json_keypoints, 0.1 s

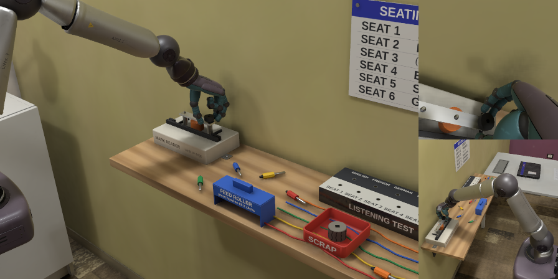R 666 -20 93, -2 0 -100, 98 -18 -2, 31, tips 15 23 124, 24 69 126, 6 69 126, -10 42 58, -22 40 53. Base. Camera -115 -1101 701, 52 72 -45, 79 -61 -8
{"arm": {"points": [668.1, -20.2, 212.9, 640.6, -15.8, 93.4, 690.7, -25.1, 92.4], "thumb": [14.6, 23.2, 124.5], "index": [24.2, 69.0, 125.7], "middle": [6.2, 69.4, 126.0], "ring": [-9.6, 41.5, 58.2], "little": [-22.0, 40.4, 53.3]}, "base": [0.0, 0.0, 0.000]}

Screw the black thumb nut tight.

{"arm": {"points": [667.9, -19.2, 217.2, 642.5, -27.1, 97.4, 691.3, -12.8, 96.9], "thumb": [14.6, 23.8, 124.5], "index": [24.2, 69.3, 125.7], "middle": [6.2, 69.6, 125.0], "ring": [-9.7, 40.3, 63.0], "little": [-21.1, 39.7, 57.7]}, "base": [0.1, 0.1, 0.000]}
